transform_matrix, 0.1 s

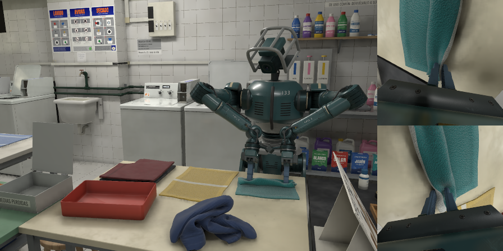R 401 -67 844, 41 -1 -91, 91 0 41, 22. L 391 88 845, 41 1 -91, -91 -1 -41, 9. Base. Camera 1801 116 1397, -93 -31 -22, -31 95 -2
right matrix: 0.008 0.914 0.405 0.401 1.000 -0.005 -0.009 -0.067 -0.006 0.405 -0.914 0.844; gripper: 0.022
left matrix: 0.011 -0.911 0.412 0.391 -1.000 -0.007 0.010 0.088 -0.006 -0.412 -0.911 0.845; gripper: 0.009
base: 0.000 0.000 0.000

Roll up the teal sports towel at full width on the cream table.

right matrix: 0.009 0.909 0.417 0.401 1.000 -0.003 -0.015 -0.067 -0.013 0.418 -0.909 0.842; gripper: 0.021
left matrix: 0.013 -0.914 0.405 0.390 -1.000 -0.009 0.011 0.089 -0.007 -0.405 -0.914 0.841; gripper: 0.005
